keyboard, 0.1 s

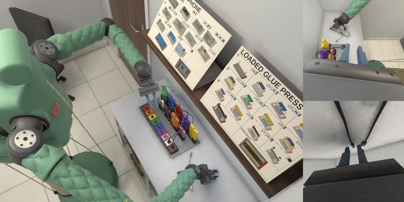R 335 1597 472, 70 71 10, -14 0 99, 23. L -20 1225 755, 27 65 -71, -95 8 -29, 23. Base. Camera 1625, -2 84 54, 100 3 0

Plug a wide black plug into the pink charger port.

R> d3 f5 w1
